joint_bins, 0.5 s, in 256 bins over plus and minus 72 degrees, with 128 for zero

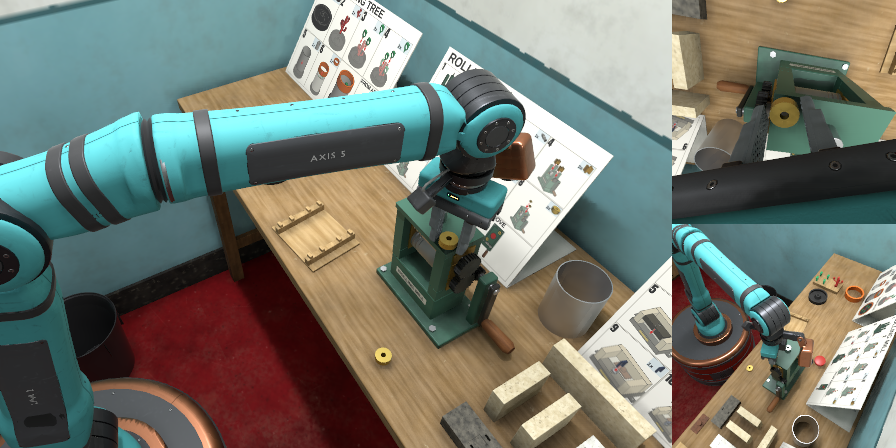R joints 23 7 85 0 88 -37, 678 -270 221, 0 0 -100, -23 97 0, 35. Camera 226 -553 800, 43 53 -73, 77 -64 0

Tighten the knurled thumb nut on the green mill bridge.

128 128 128 129 128 23 81
